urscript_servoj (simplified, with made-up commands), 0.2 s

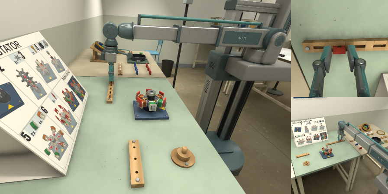R joints 88 90 191 191 0 -89 2, 81 -843 892, 0 -1 -100, 100 0 0, 31. Torso joints 636. Camera 885 -799 1204, -87 16 -47, 14 99 7
servoj([1.5344, 1.5632, 0.191, 0.191, 0.0002, -1.5546, 0.0320])
rq_move(173)
set_torso([0.636])

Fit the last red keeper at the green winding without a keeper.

servoj([1.5344, 1.5619, 0.191, 0.191, 0.0002, -1.5535, 0.0320])
rq_move(255)
